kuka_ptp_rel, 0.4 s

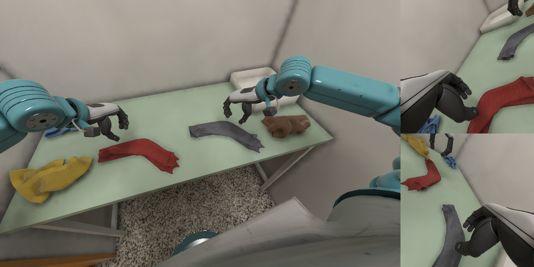R joints 48 76 -40 128 67 -60 22, 452 -283 927, 1 1 -100, 89 46 1, 37, tips 15 21 124, 21 73 125, 4 73 125. L joints 84 41 -74 113 58 -70 40, 524 103 943, 0 0 -100, -85 53 0, 32, tips 15 -23 124, 21 -71 125, 4 -70 125. Torso joints 257. Base. Head -22 52. Camera 158 -28 1305, 57 -23 -79, -38 -93 0

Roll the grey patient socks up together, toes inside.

R: PTP_REL {A1 -10.13, A2 17.68, A3 -4.29, A4 3.53, A5 -2.00, A6 22.83, A7 2.11}
R: GRIP(38.1)
L: PTP_REL {A1 -0.01, A2 -0.02, A3 0.00, A4 -0.08, A5 0.02, A6 0.03, A7 -0.06}
